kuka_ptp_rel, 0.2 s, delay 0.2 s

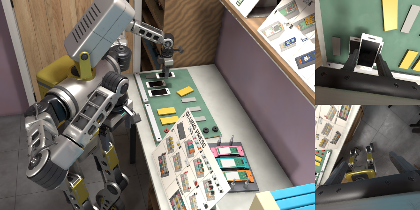R joints 108 41 -64 116 -58 116 -94, 307 -150 419, 0 0 -100, 0 -100 0, 110. L joints 82 134 -106 105 -90 67 13, 77 600 118, 0 0 -100, 68 -73 0, 46. Torso joints 460. Base. Camera 765 -744 1211, -36 66 -66, 86 51 5

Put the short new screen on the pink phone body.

R: PTP_REL {A1 0.21, A2 -0.13, A3 0.06, A4 -0.31, A5 0.16, A6 0.19, A7 -0.03}
L: PTP_REL {A1 0.13, A2 -7.73, A3 1.55, A4 2.14, A5 -1.28, A6 1.45, A7 9.48}
L: GRIP(42.5)
SET_torso({t1 -1.9})
